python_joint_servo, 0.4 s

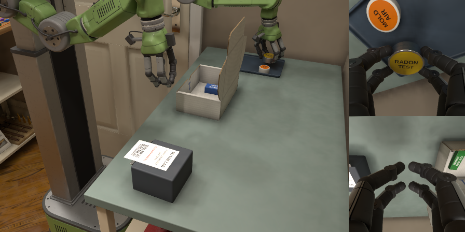R joints -3 -42 90 76 63 -152 -24, 437 -177 168, 17 1 -98, 0 100 1, 4, tips 19 -10 147, 18 10 147, -18 10 147, -18 -10 147. L joints 16 33 36 22 21 -97 -18, 661 409 47, 13 20 -97, -85 53 0, 42, tips 19 28 146, 18 -30 146, -18 -30 146, -18 27 146. Torso joints 750. Base. Camera 775 -931 597, -31 77 -55, 93 38 0
right.servo_j([-0.056, -0.727, 1.567, 1.329, 1.100, -2.644, -0.412])
right.gripper.move(0.004)
right.move_thumb(0.019, -0.010, 0.147)
right.move_index(0.018, 0.010, 0.147)
right.move_middle(-0.018, 0.010, 0.147)
right.move_ring(-0.018, -0.010, 0.147)
left.servo_j([0.286, 0.577, 0.637, 0.388, 0.361, -1.701, -0.315])
left.gripper.move(0.042)
left.move_thumb(0.019, 0.028, 0.146)
left.move_index(0.018, -0.030, 0.146)
left.move_middle(-0.018, -0.030, 0.146)
left.move_ring(-0.018, 0.027, 0.146)
torso.move(0.750)
base.move(0.000, 0.000, 0.000)

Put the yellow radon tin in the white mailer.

right.servo_j([-0.057, -0.726, 1.556, 1.337, 1.095, -2.639, -0.417])
right.move_thumb(0.019, -0.011, 0.147)
left.servo_j([0.216, 0.025, 1.110, 0.804, 0.548, -2.069, -0.225])
left.gripper.move(0.027)
left.move_thumb(0.019, 0.017, 0.143)
left.move_index(0.018, -0.015, 0.143)
left.move_middle(-0.018, -0.013, 0.142)
left.move_ring(-0.018, 0.012, 0.142)
torso.move(0.752)
